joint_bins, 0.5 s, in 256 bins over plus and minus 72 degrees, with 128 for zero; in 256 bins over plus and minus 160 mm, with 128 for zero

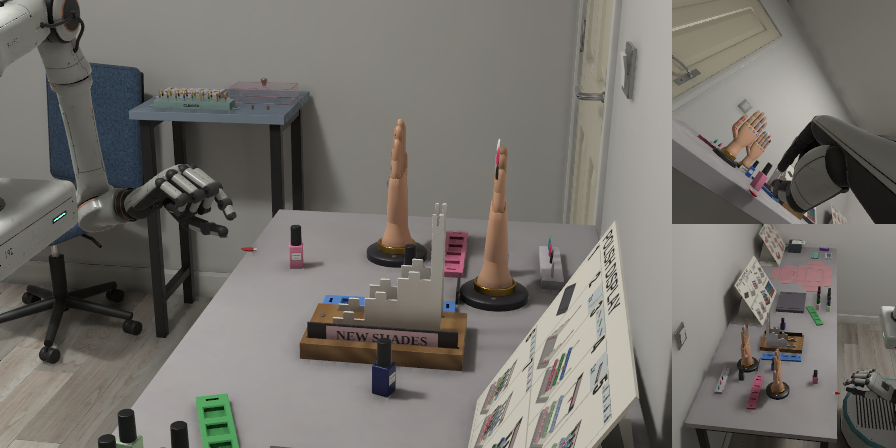R joints -87 72 96 -126 132 115, 362 400 57, 85 -32 -42, 42 -6 90, 5, tips 21 47 177, 22 85 178, 9 62 106, -14 57 94, -30 55 85. Torso joints 586. Base. Camera 857 -1181 627, -16 93 -33, 99 17 -1

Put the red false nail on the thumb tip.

128 133 123 128 128 129 10 128 128 128 128 128 128 128 128 128 128 128 128 128 128 128 128 128 128 128
